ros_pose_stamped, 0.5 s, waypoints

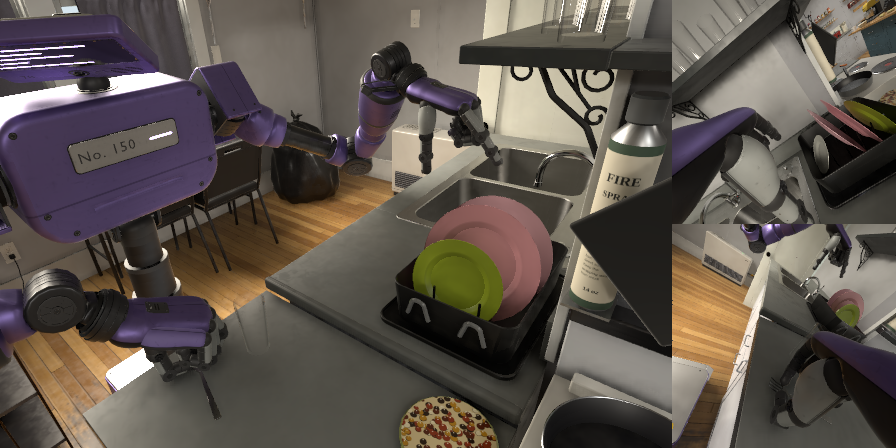R 514 -141 -26, 0 9 -100, 36 93 9, 4, tips 29 59 196, 31 100 199, 12 77 111, -17 73 99, -38 73 89. L 750 571 254, 31 -2 -95, -95 0 -31, 122, tips 26 19 216, 26 -182 217, 11 -76 130, -17 -71 115, -37 -68 104. Camera 1188 -405 659, -59 65 -48, 76 65 -6
right_pose: {position: {x: 0.5140, y: -0.1408, z: -0.0259}, orientation: {x: -0.181, y: -0.982, z: -0.045, w: 0.006}}
right_gripper: {position: 0.0036}
right_thumb: {thumb_x: 0.0289, thumb_y: 0.0587, thumb_z: 0.1958}
right_index: {index_x: 0.0314, index_y: 0.0997, index_z: 0.1988}
right_middle: {middle_x: 0.0116, middle_y: 0.0773, middle_z: 0.1112}
right_ring: {ring_x: -0.0171, ring_y: 0.0729, ring_z: 0.0989}
right_little: {little_x: -0.0382, little_y: 0.0725, little_z: 0.0894}
left_pose: {position: {x: 0.7498, y: 0.5710, z: 0.2540}, orientation: {x: -0.698, y: 0.698, z: -0.118, w: 0.104}}
left_gripper: {position: 0.1218}
left_thumb: {thumb_x: 0.0262, thumb_y: 0.0187, thumb_z: 0.2160}
left_index: {index_x: 0.0265, index_y: -0.1824, index_z: 0.2170}
left_middle: {middle_x: 0.0106, middle_y: -0.0763, middle_z: 0.1299}
left_ring: {ring_x: -0.0171, ring_y: -0.0705, ring_z: 0.1150}
left_little: {little_x: -0.0371, little_y: -0.0681, little_z: 0.1041}

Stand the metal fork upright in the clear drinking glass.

right_pose: {position: {x: 0.5380, y: -0.1429, z: 0.0428}, orientation: {x: -0.324, y: -0.902, z: -0.223, w: 0.178}}
right_gripper: {position: 0.0003}
right_thumb: {thumb_x: 0.0300, thumb_y: 0.0688, thumb_z: 0.1923}
right_index: {index_x: 0.0331, index_y: 0.0893, index_z: 0.1939}
right_middle: {middle_x: 0.0116, middle_y: 0.0786, middle_z: 0.1097}
right_ring: {ring_x: -0.0183, ring_y: 0.0751, ring_z: 0.0984}
right_little: {little_x: -0.0381, little_y: 0.0733, little_z: 0.0889}
left_pose: {position: {x: 0.7497, y: 0.5709, z: 0.2542}, orientation: {x: -0.698, y: 0.698, z: -0.118, w: 0.104}}
left_gripper: {position: 0.1217}
left_thumb: {thumb_x: 0.0263, thumb_y: 0.0186, thumb_z: 0.2160}
left_index: {index_x: 0.0264, index_y: -0.1826, index_z: 0.2178}
left_middle: {middle_x: 0.0106, middle_y: -0.0767, middle_z: 0.1301}
left_ring: {ring_x: -0.0172, ring_y: -0.0706, ring_z: 0.1144}
left_little: {little_x: -0.0367, little_y: -0.0680, little_z: 0.1041}
